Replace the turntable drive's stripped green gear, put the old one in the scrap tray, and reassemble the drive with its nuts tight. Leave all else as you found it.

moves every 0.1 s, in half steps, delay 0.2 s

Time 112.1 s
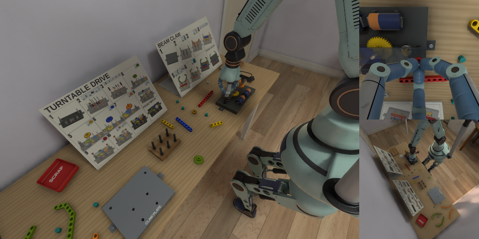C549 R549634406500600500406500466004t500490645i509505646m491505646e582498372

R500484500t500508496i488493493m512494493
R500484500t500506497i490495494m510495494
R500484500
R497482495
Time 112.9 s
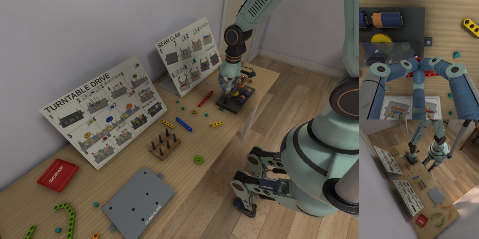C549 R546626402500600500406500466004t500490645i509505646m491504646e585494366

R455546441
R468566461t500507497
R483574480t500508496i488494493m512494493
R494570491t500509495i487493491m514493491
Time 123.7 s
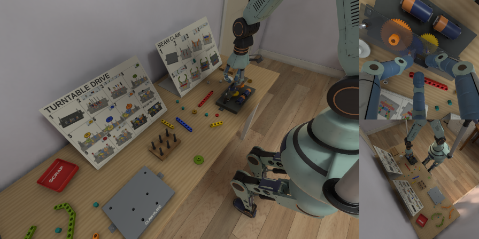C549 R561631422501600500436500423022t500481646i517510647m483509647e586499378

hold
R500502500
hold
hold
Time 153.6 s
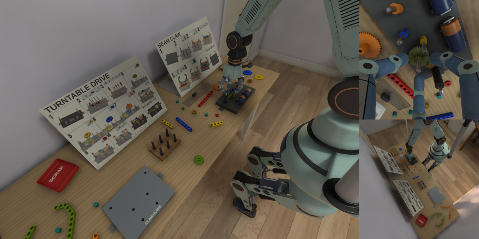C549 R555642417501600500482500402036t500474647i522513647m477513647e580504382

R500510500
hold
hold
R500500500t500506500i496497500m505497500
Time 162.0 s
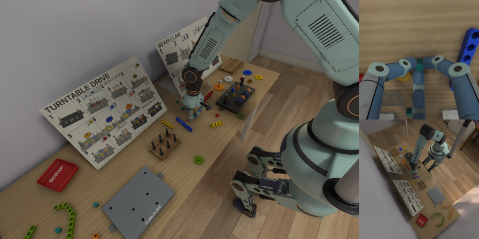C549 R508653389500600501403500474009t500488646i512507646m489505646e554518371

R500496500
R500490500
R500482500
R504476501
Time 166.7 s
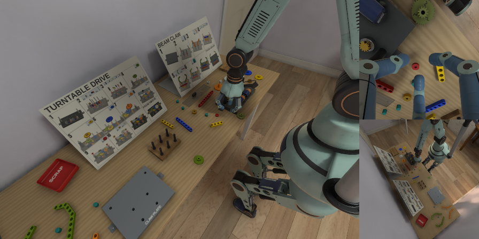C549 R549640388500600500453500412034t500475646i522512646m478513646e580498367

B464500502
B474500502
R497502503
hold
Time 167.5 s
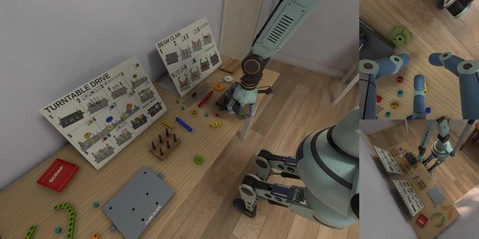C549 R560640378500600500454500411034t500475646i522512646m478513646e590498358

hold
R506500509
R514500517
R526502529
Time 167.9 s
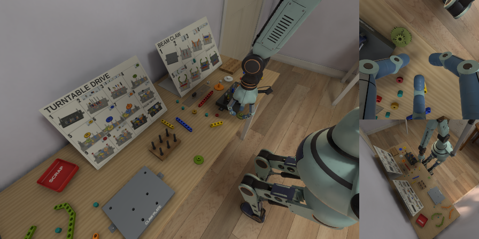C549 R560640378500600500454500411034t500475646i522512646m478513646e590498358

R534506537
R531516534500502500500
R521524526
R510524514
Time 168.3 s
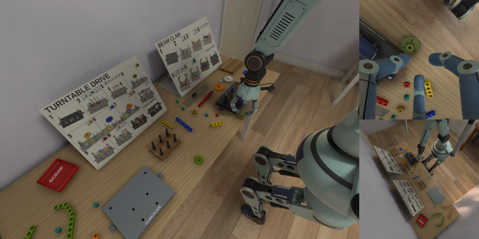C549 R566641385500600500453500412034t500475646i522512646m478513646e591499362

R503518505
hold
hold
hold
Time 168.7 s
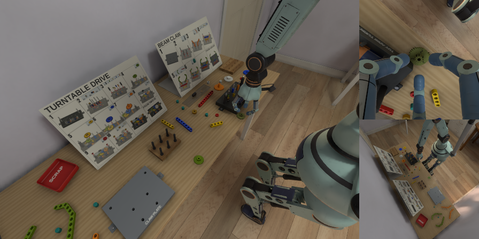C549 R568645387500600500453500412034t500475646i522512646m478513646e590501365

R498502499
R494504499
R492512500
R494520499
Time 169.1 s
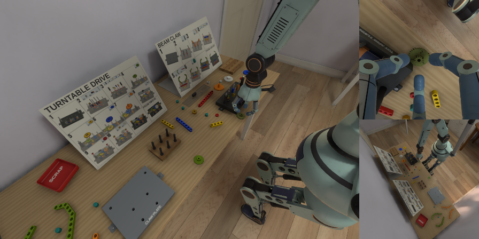C549 R567645387500600500453500412034t500475646i522512646m478513646e589502365

R496528499
R498530500
R500524500
R500516500
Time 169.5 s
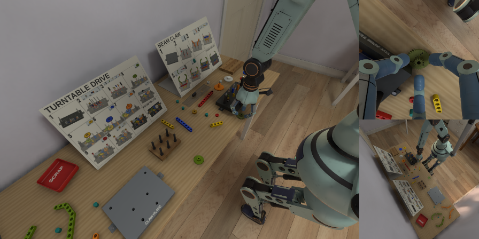C549 R566652387500600500453500412034t500475646i522512646m478513646e585506369

hold
hold
hold
hold
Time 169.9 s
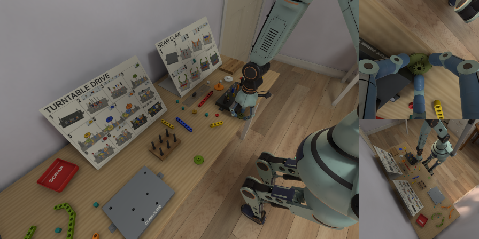C549 R566653387500600500453500412034t500475646i522512646m478513646e584507370

Rt500504500i496498500m504498500
hold
Rt500504500i496498500m504498500
Rt500502499i496498498m503498498
Rt500504498i493496497m507496497
hold
Rt500505498i493496497m507496497
Rt500505499i492496497m508496497
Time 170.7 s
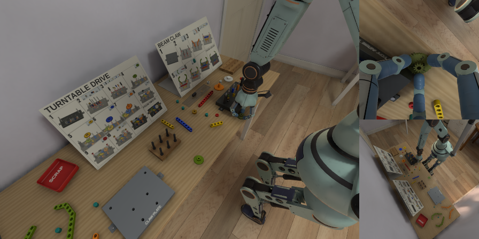C549 R566653387500600500453500412025t500480645i518510646m482510646e584507370

R500500500i491495496m509495496
Rt500506498i489495496m510495496
R500500500t500507497i488494495m511494495
Rt500508496i487494494m512493494
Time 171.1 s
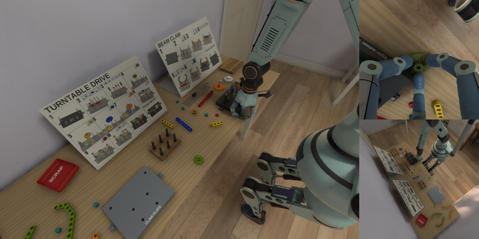C549 R566653387500600500453500412025t500480646i518510646m482510646e584507369

Rt500509496i486493493m513493493
Rt500510496i485492493m514492493
Rt500511495i484492491m515492492
R500494500
R500482500
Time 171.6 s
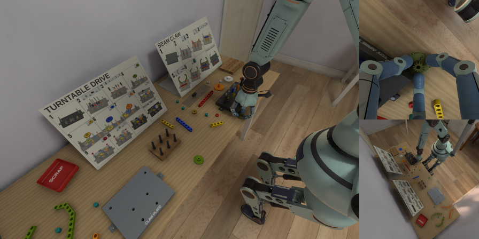C549 R566653387500600500453500412024t500481646i518510646m482510646e584507369

R499464496
R494442493
R483430490500504500500
R467428483500514500500
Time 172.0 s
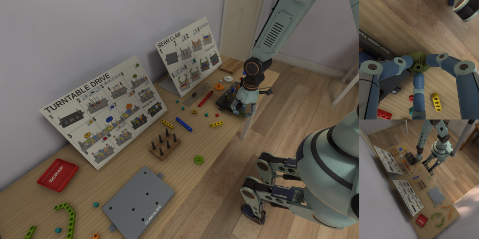C549 R566645387500600500453500412024t500481646i518510646m482510646e589501364

R449434478500524500500
R438444474500528500500
R433456471500530500500
R433468469498530500500
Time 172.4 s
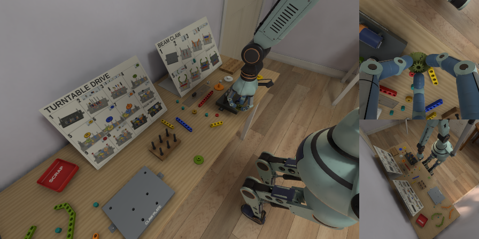C549 R554629381500600501437501422024t500481646i518510646m482510646e594495355

R439476472498526500500
R451482477498520500500
R463488482498516500500
R475492490500510502500
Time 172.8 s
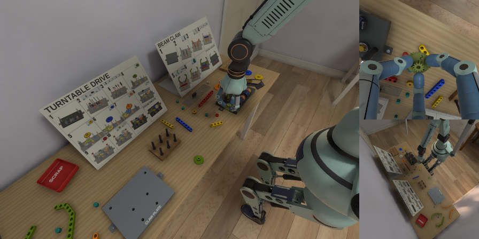C549 R542624376500600501424501434024t500481646i518510646m482510646e592495351

R486496493500504502500
hold
R500500500
hold
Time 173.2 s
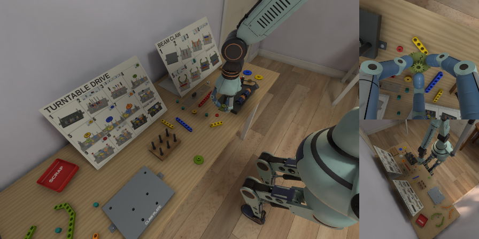C549 R539623374500600501422500437024t500481646i518510646m482510646e591495351

hold
hold
B501503500
B501506500
B501509500
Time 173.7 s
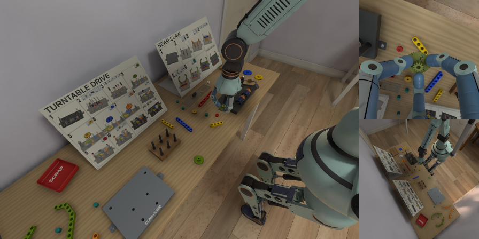C549 R539623374499600501422500437024t500481646i518510646m482510646e591495351

B502511500
B502513500
B502516500
B503519500
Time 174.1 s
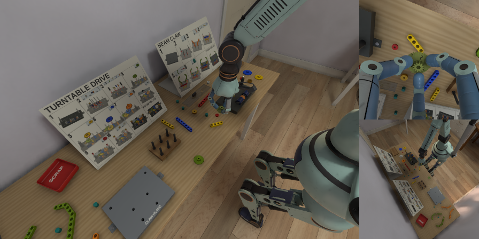C549 R536623371499600501422500437024t500481646i518510646m482510646e588495348

B504522500
B504524500
B504526500
B504529500
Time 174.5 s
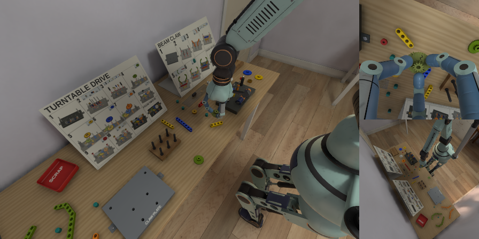C549 R528623365500600501422500437024t500481646i518510646m482510646e581495342

B504531500
B505532500
B505533500
B505535500
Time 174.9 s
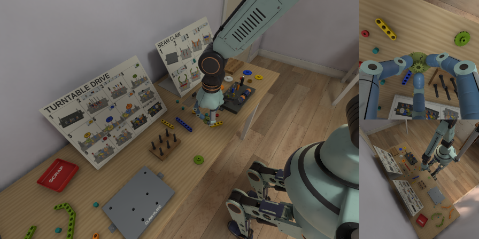C549 R519623356499600501422500437024t500481646i518510646m482510646e571495333

B505536500
B506537500
B506539500
B506539500
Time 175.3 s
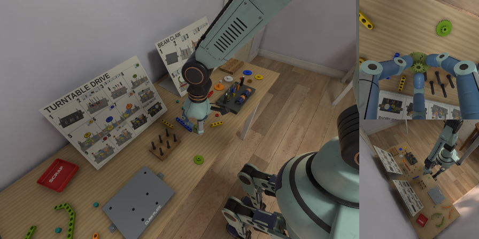C549 R507623346499600501422500437024t500481646i518510646m482510646e559495322

B506540500
B506540500
B506540500
B506540500
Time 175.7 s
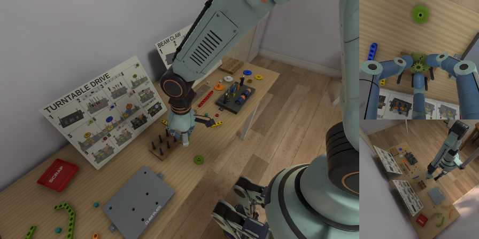C549 R494623334499600501422500437024t500481646i518510646m482510646e546495311

B506540499
B506539499
B506538500
B505537500
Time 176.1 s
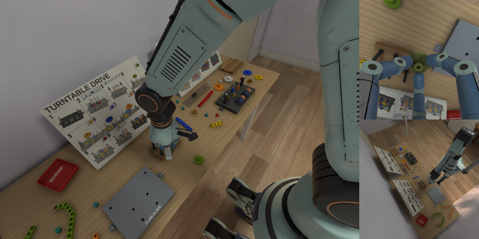C549 R480623323500600501422500437024t500481646i518510646m482510646e533495299

B505536500
B505534500
B505533500
B505531500
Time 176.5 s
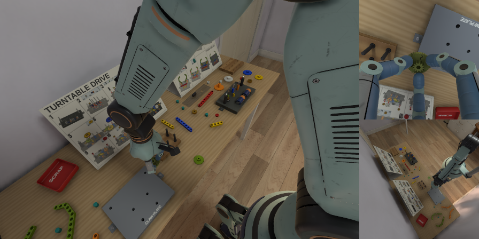C549 R469623312500600501422500437024t500481646i518510646m482510646e521495289

B504529500
B504527500
B504525500
B504523500
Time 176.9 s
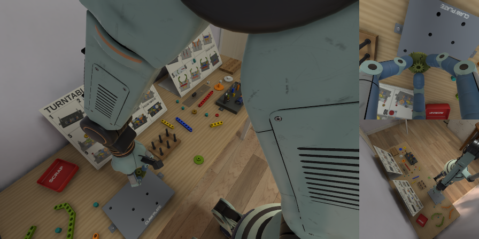C549 R459623304500600501422500437024t500481646i518510646m482510646e511495280

B503521500
B502518500
B502515500
B502512500
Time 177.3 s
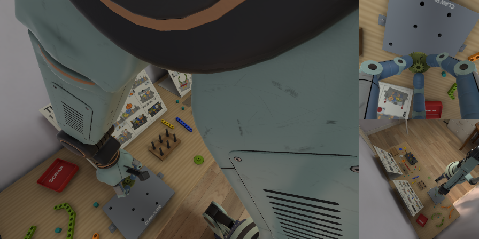C549 R452623298500600501422500437024t500481646i518510646m482510646e504495274

B501509500
B501506500
B501504500
hold
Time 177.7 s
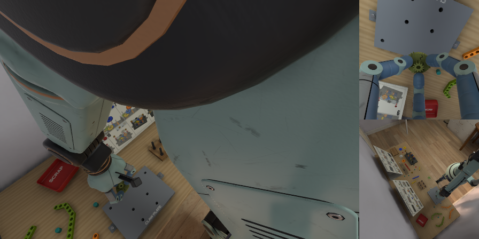C549 R449623295500600501422500437024t500481646i518510646m482510646e501495271

hold
hold
R488500503
R471500507500500502500
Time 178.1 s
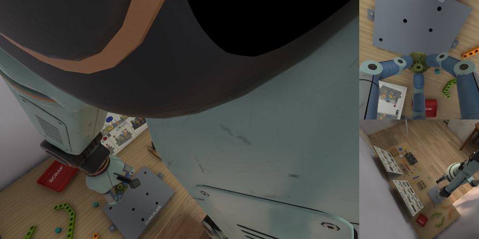C549 R448623295500600501422500437024t500481646i518510646m482510646e500495271

R448500513501500504500
R429500520501500506500
R409500524503500505500
R395500526503500505500
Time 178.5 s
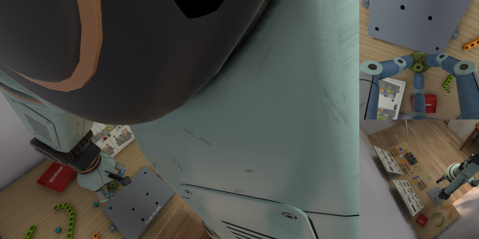C549 R438623298497600501422499437024t500481646i518510646m482510646e495498273

R389502527502500508500
R390502529502500510500
R388500530504500509500
R386500530504500509500
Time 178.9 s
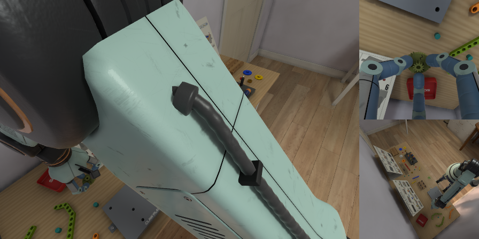C549 R414623304493600503422496437024t500481646i518510646m482510646e483508277

R392502529502500508500
R396504528502500508500
R405508525504500507500
R418512520504500507500
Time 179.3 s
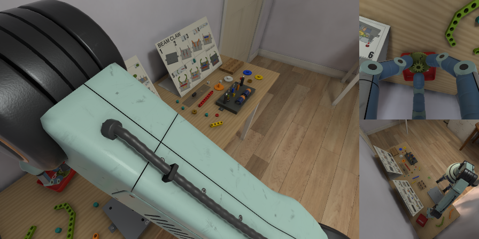C549 R390624310489599505423494437024t500481646i518510646m482510646e470522280

R436518516502500508500
R453522511501500506500
R471520509
R487516505501500504500
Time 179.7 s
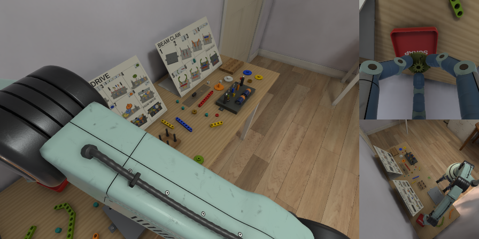C549 R376627313485599506423492437024t500481646i518510646m482510646e462535281

R497510503
hold
hold
R493512506
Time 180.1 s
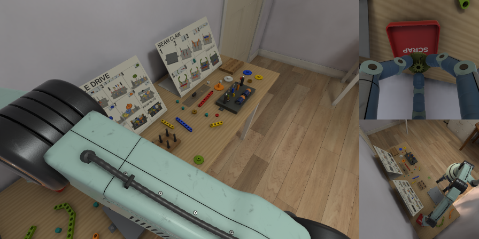C549 R374630314484598506423491437024t500481646i518510646m482510646e461537282

R487526514502500501500
R481548521
R475562525
R481566521500500502500
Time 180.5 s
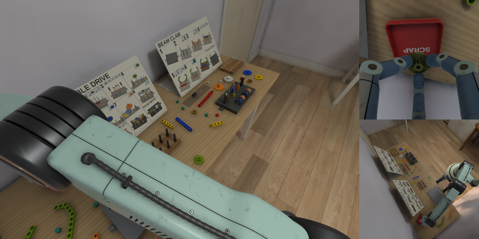C549 R371637317483598507423492437024t500481646i518510646m482510646e458543283

R489558513501500504500
R495540505
R499528502
hold
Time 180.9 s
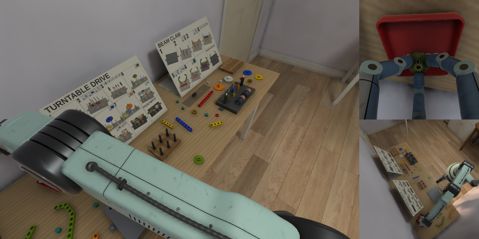C549 R369647320482598507423491437024t500481646i518510646m482510646e455555285

R500504500
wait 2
R500502500
R500508500
R500512500
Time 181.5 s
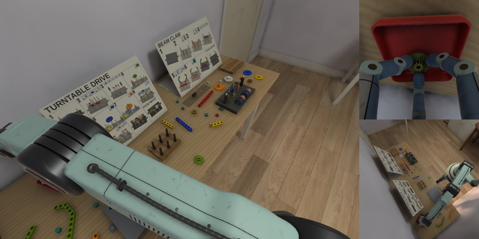C549 R369649320482598508423491437024t500481646i518510646m482510646e455555285

R500512500
R500510500
R500500500
hold
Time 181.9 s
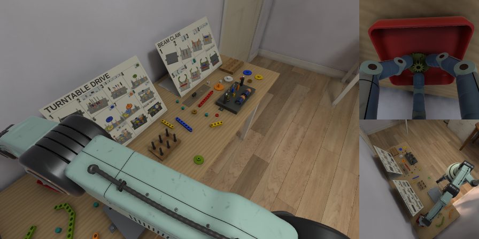C549 R368651320482598508423491437024t500481646i518510646m482510646e455557285

hold
hold
hold
hold
R500500500500502500500i484492492
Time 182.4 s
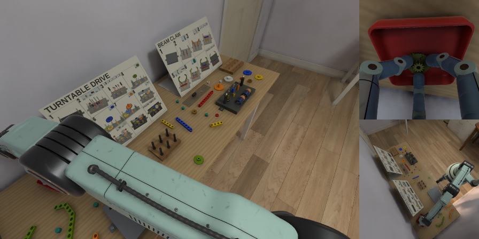C549 R368651320482598508423491437024t500481646i518510646m482510646e455557285

R500500500500504500500t500507497i489494495m511494495
R500500500500502500500t500500499i497499498m503499498
R500500500500498500500t500495501i503502500m497502500
Rt500494502i504503501m496503501
R500498500500502500500
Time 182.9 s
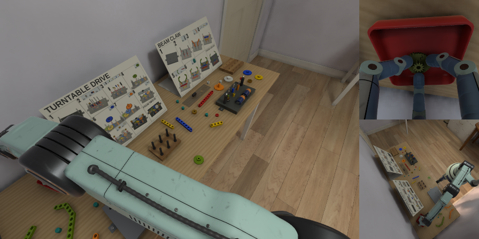C549 R368651320482598508422491438025t500480645i518510646m482510646e455557285

R500492500500502500500t500498501i502502501m498501501
R500484500500498500500
R500468500t500500499
R505454497
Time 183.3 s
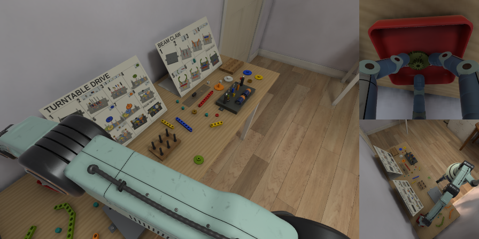C549 R368649320482598508423491437034t500475647i522512647m478513647e455555285

R529448485500502498500
R559448471499504496500
R587462460497506497500
R605480451497506497500
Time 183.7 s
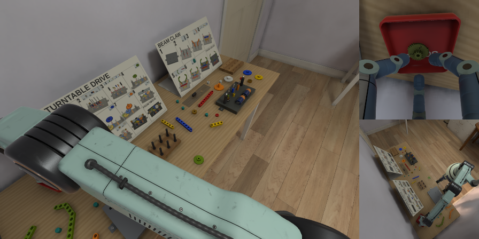C549 R373640318482598508422491438034t500475646i522513647m478512647e459541283

R609492448497506495500
R608494447497508495500
R610496446497508495500
R613496448497506495500
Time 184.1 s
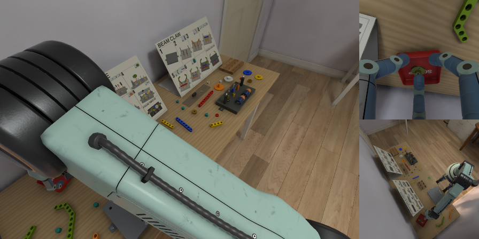C549 R395636308484599507419491442034t500475646i522513647m478512647e472519279

R615496455496506493500
R616498467496508493500
R620500487497508495500
R621502505497506495500
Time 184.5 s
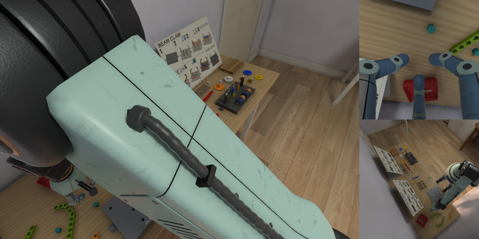C549 R420635297488599506416493446034t500475646i522513647m478512647e484506275

R618502520497506495500
R618502529497508495500
R617504533497508495500
R618504535496508493500
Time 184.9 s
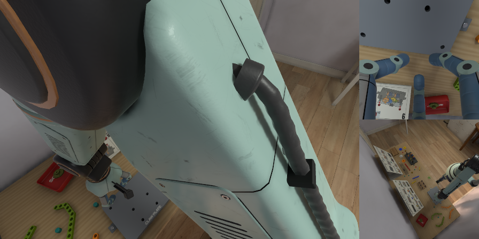C549 R446635299490599504413493451034t500475646i522513647m478512647e496499276

R614502538499506494500
R617502541499506494500
R617504547499508494500
R610504553499508494500
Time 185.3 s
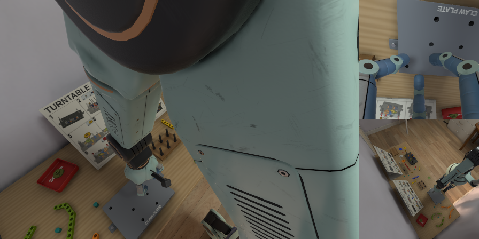C549 R475636307494600502410495457034t500475646i522513647m478512647e505495278

R606506561499506494500
R602506563499506494500
R591510560499506494500
R579518553501506494500
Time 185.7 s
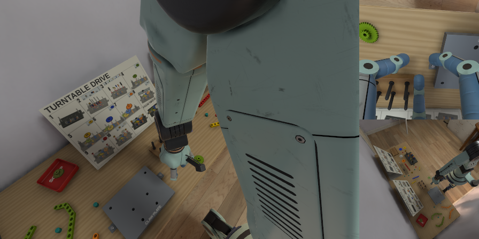C549 R495636318496600501408497461034t500475646i522513647m478512647e512495284

R560528543501506494500
R540534529
R523532517
R510526508500502498500
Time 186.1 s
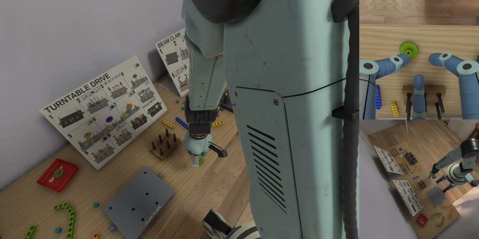C549 R510641328499600500406499465034t500475646i522513647m478512647e515499294

R502514501
hold
hold
R497502503
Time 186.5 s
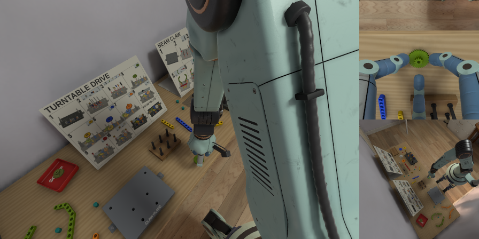C549 R512645329500600500406500466034t500475646i522513647m478512647e515502298

R492504508
R490512509
R492520508
R497528505
